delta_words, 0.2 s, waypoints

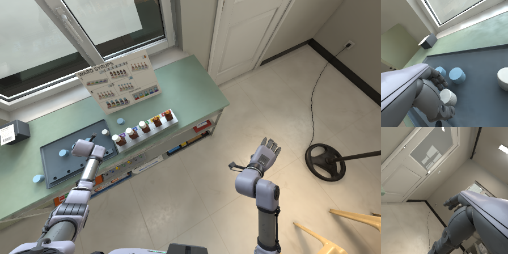R 325 671 142, 42 85 33, 49 -52 70, 96, tips 15 -12 123, 26 105 124, 5 106 125, -16 106 122, -40 102 103. L -615 879 193, 0 100 0, 98 0 -20, 47, tips 15 -16 124, 23 -78 126, 5 -78 125, -11 -40 66, -27 -38 59. Base. Camera 916, 0 93 36, 100 0 0

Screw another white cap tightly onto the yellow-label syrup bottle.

R right 0t500500500i500500500r500500500 L down 3 tipaway 0 open 1t500501500i500500500r500500500l500500500
